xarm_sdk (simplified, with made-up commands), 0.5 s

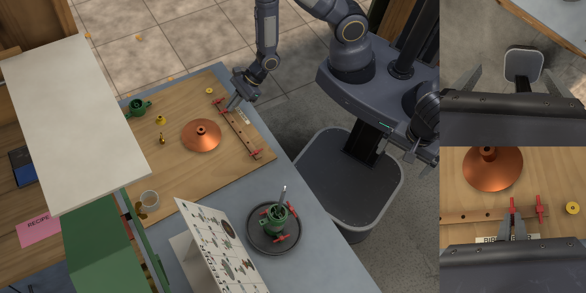R 395 -412 39, 60 -23 -77, -36 -93 0, 6. L 413 162 301, 0 0 -100, 0 -100 0, 110. Base. Camera 1156 147 1306, -41 -33 -85, -62 78 0
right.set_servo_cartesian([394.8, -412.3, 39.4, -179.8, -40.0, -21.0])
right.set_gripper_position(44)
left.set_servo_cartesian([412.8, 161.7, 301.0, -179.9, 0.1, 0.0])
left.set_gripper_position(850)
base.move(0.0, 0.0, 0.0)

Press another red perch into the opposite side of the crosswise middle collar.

right.set_servo_cartesian([401.6, -406.5, 76.6, -179.8, -39.9, -19.1])
right.set_gripper_position(0)
base.move(0.1, -0.2, 0.0)
